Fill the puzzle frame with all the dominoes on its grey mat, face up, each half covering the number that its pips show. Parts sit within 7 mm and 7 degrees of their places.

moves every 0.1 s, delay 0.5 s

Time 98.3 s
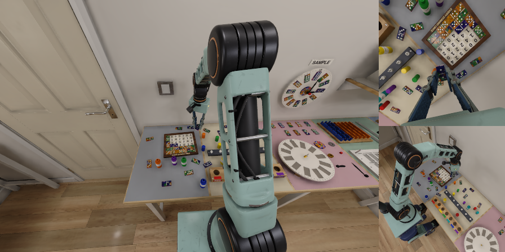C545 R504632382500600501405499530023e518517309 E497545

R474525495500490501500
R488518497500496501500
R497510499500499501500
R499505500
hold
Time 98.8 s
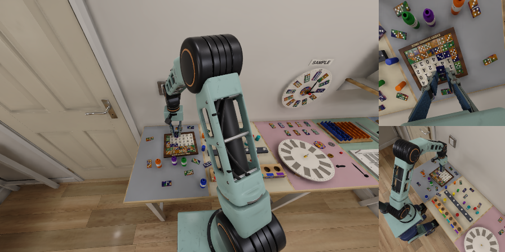C545 R475645376500600500400500492023e507523313 E497545

hold
hold
hold
hold
R501502500
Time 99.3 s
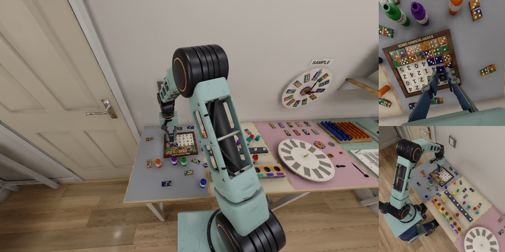C545 R471650375499600500401499488023e505526315 E497545

R501503500
R501503500
R500503500
R500504500
R500503500
R499501499
R498500498
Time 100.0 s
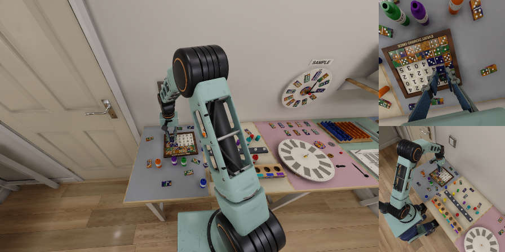C545 R472651375499600500401499488023e505526315 E497545

hold
R500500499500500500505
hold
hold
hold
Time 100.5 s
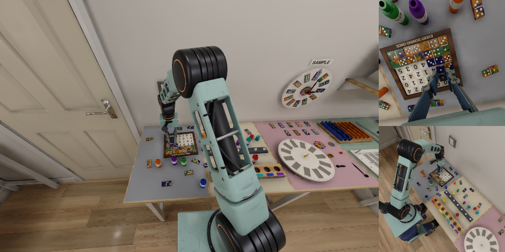C545 R471653375499600500401499488023e504526316 E497545

hold
hold
R500493500
R502485501500499500503
R511476502
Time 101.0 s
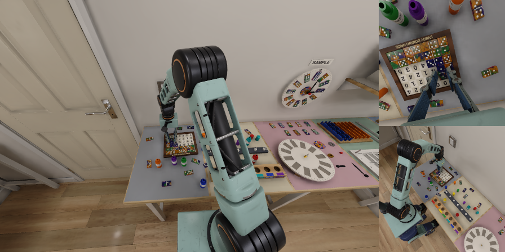C545 R471653374499600500401499488028e504526316 E497545

R522470504500499500500
R538467507500498500500
R552468509500497500500
R561477510500497500500
R564487510500497500500
R565494511499497499500
